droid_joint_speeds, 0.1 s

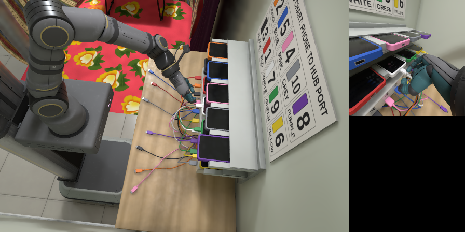R joints -26 18 7 114 108 -57 -10, 517 108 175, 62 7 -78, 21 -97 8, 11, tips 14 23 90, 14 57 92, 5 37 62. Torso joints 527. Base. Camera 459 -325 832, -1 46 -89, 99 10 4

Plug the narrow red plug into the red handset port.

[0.02, -0.18, -0.10, 0.60, -1.45, 0.68, 0.62, 0.86, 0.000, 0.000, 0.000, 0.000, 0.000, 0.000, 0.000, 0.000, 0.000, 0.000, 0.000, 0.000, 0.00]
